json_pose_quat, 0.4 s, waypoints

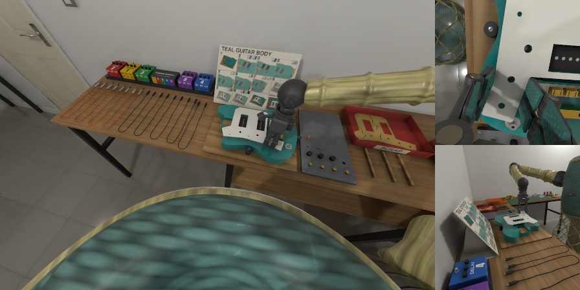R 547 -174 105, -1 0 -100, 94 -35 0, 47. Base. Head 7 55. Camera 122 7 636, 57 7 -82, 12 -99 0
{"arm": {"position": [0.547, -0.174, 0.105], "rotation": [0.001, -0.820, -0.572, 0.003], "gripper": 0.047}, "base": [0.000, 0.000, 0.000], "head": [0.119, 0.960]}

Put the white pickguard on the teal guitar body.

{"arm": {"position": [0.547, -0.174, 0.099], "rotation": [0.000, -0.820, -0.572, 0.000], "gripper": 0.034}, "base": [0.000, 0.000, 0.001], "head": [0.119, 0.959]}
